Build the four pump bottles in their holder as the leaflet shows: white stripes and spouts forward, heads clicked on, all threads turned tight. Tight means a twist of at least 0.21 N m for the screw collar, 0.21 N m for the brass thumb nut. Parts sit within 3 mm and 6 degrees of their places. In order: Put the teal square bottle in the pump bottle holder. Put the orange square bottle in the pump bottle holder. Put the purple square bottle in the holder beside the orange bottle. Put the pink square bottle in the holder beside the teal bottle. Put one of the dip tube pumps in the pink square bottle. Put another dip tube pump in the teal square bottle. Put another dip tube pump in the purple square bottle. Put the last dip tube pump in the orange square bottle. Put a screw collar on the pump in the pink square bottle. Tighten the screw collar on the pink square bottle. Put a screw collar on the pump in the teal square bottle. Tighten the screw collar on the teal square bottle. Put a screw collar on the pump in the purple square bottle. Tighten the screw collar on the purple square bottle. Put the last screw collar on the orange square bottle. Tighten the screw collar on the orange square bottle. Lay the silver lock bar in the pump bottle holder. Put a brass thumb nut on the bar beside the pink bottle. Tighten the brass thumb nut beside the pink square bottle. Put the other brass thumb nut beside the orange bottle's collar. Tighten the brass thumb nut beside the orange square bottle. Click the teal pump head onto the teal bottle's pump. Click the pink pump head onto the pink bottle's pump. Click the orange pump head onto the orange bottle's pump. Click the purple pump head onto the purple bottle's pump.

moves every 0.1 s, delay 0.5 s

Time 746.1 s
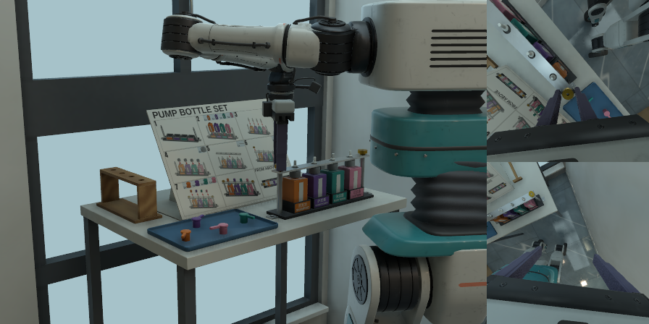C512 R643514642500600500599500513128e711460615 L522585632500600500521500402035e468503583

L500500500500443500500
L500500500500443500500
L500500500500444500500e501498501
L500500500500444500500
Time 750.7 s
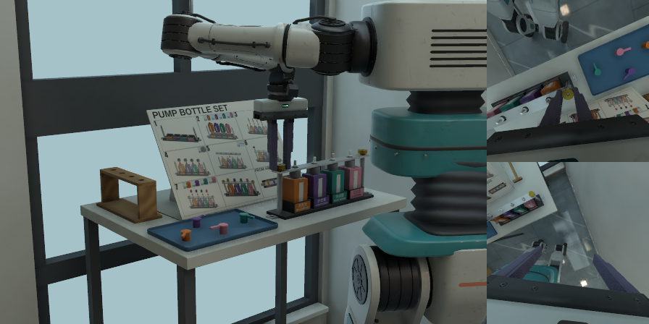C512 R643514642500600500599500513128e711460615 L522585632500600500405500468027e468502583

L500500500500506500500
hold
hold
hold
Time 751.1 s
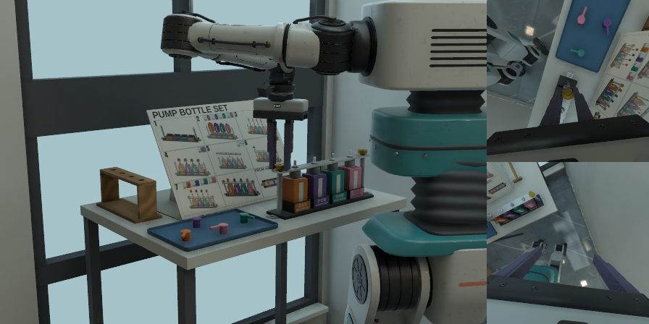C512 R643514642500600500599500513128e711460615 L522585632500600500410500544027e468502583

L500500500500498500500
L500500500500488500500
L500500500500475500500
L500500500500461500500
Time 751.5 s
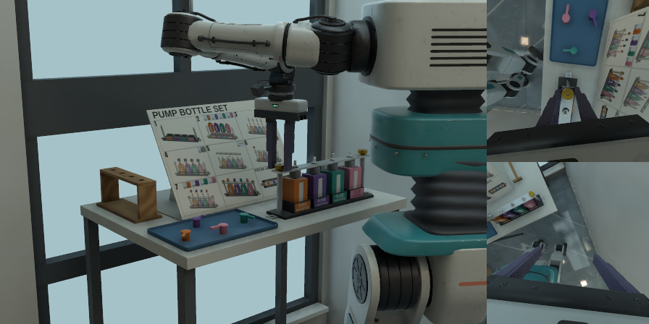C512 R643514642500600500599500513128e711460615 L522585632500600500418500558035e468502583

L500500500500450500500
L500500500500445500500e500498500
L500500500500443500500
L500500501500443500500
